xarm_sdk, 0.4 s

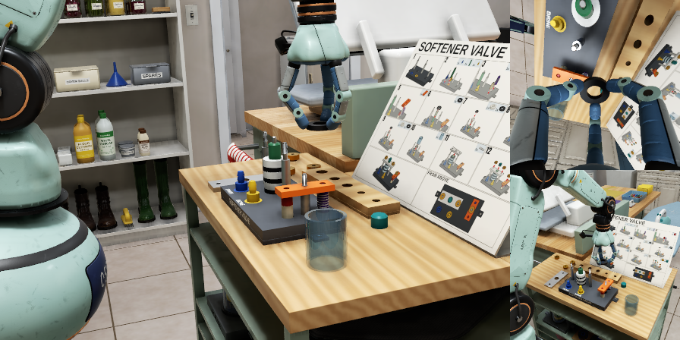R 440 5 163, 0 -1 -100, 100 -8 0, 36, tips 0 -26 146, 23 13 146, -22 13 146. Base. Camera 174 -890 340, 16 95 -26, 98 -19 -5
arm.set_servo_cartesian([439.8, 5.1, 163.3, 179.7, 0.4, 85.2])
arm.set_gripper_position(216)
arm.move_thumb(0.0, -26.1, 145.9)
arm.move_index(22.7, 13.1, 145.9)
arm.move_middle(-22.3, 13.1, 145.9)
base.move(0.0, 0.0, 0.0)

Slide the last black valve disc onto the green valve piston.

arm.set_servo_cartesian([393.6, 77.7, 169.5, 180.1, 0.3, 94.9])
arm.set_gripper_position(127)
arm.move_thumb(0.0, -15.7, 142.2)
arm.move_index(11.1, 5.2, 140.9)
arm.move_middle(-10.3, 5.1, 139.9)
base.move(-0.2, 0.0, 0.0)
